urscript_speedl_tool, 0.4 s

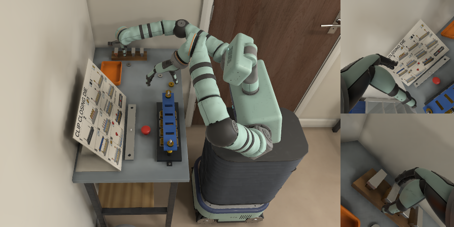R -198 1144 1332, 0 100 0, -5 0 100, 62, tips 13 2 105, 20 77 105, 5 76 105. L 14 804 771, 0 100 0, 100 0 4, 81, tips 13 10 103, 18 -89 104, 3 -90 105. Base. Camera 1195, 4 79 61, 100 -5 0

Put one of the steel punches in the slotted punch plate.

speedl(in_tool([0.000, 0.000, 0.000, 0.00, 0.00, 0.00]), a=5) # right
rq_move(83) # right
set_thumb([0.000, 0.008, 0.000]) # right
set_index([0.000, -0.013, 0.000]) # right
set_middle([0.000, -0.012, 0.000]) # right
speedl(in_tool([0.000, 0.000, 0.000, 0.00, 0.00, 0.00]), a=5) # left
rq_move(0) # left
set_thumb([0.000, 0.000, 0.000]) # left
set_index([0.000, 0.000, 0.000]) # left
set_middle([0.000, 0.000, 0.000]) # left
set_base([0.000, 0.000, 0.000])
